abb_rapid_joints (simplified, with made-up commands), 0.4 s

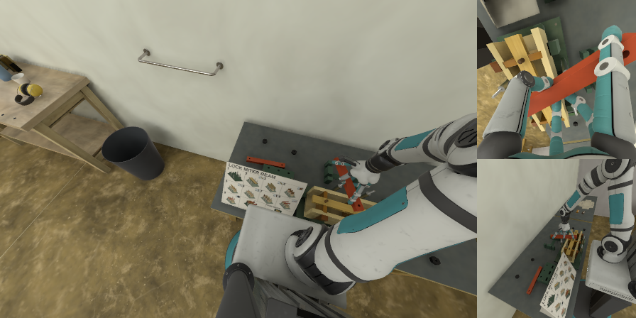R joints 29 14 128 1 37 40, 416 -191 269, 1 1 -100, 34 -94 0, 28, tips 0 -23 145, 100 -33 140, 12 18 145, -13 18 145, -89 -29 145. Torso joints 820. Base. Camera 6 205 950, 48 14 -86, 29 -96 0
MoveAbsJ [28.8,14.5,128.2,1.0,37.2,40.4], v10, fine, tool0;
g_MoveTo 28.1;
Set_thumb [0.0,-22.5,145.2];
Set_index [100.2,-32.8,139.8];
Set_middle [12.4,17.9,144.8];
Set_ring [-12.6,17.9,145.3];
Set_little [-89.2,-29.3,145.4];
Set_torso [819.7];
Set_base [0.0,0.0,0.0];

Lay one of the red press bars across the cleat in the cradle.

MoveAbsJ [41.3,12.4,125.3,0.6,42.7,39.4], v300, fine, tool0;
g_MoveTo 13.5;
Set_thumb [0.0,4.6,127.4];
Set_index [100.4,-32.6,139.8];
Set_middle [9.3,-5.0,131.9];
Set_ring [-8.6,-6.0,132.4];
Set_little [-89.1,-29.3,145.5];
